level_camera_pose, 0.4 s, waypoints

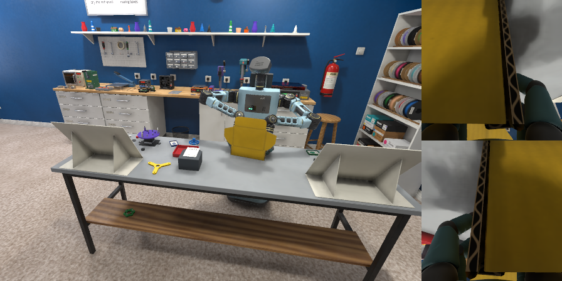R 163 608 1214, -20 82 -53, 94 1 -33, 4, tips 19 -11 128, 19 9 128, -19 9 128, -19 -11 129. L 358 607 1143, -20 83 -53, 94 1 -34, 3, tips 18 12 128, 19 -7 128, -19 -8 128, -19 12 130. Base. Camera 637, 1 42 91, 100 -2 0
R541652553480582447594501467004t500500500i500500500m500500500r500500500 L590652536480583447594501466003t500500500i500500500m500500500r500500500 B500500500

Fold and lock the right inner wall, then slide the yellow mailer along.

R540653553481583448594501467000t500510495i500483491m500479489r500521488 L589653535481583448594501466000t500482491i500529477m500523486r500476488 B583486539
